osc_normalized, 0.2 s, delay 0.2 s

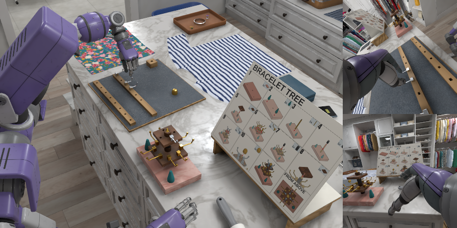R 474 -220 1041, 20 74 -64, 91 11 41, 96, tips 15 -12 123, 21 106 124, 4 106 125, -13 107 122. L 406 561 992, 0 0 -100, -47 88 0, 11, tips 15 -29 125, 15 -65 126, 7 -44 74, -10 -40 66. Base. Camera 388 -826 1904, 11 76 -64, 99 -15 0

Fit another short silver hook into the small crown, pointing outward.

[0.000, 0.000, 0.000, 0.000, 0.000, 0.000, -1.00, 0.000, 0.000, 0.000, 0.000, 0.000, 0.000, 0.000, 0.000, 0.000, 0.000, 0.000, 0.000, -0.005, -0.001, -0.007, 0.000, 0.000, 0.000, 0.79, 0.000, 0.000, 0.000, 0.000, 0.000, 0.000, 0.000, 0.000, 0.000, 0.000, 0.000, 0.000, 0.000, 0.000, 0.000]
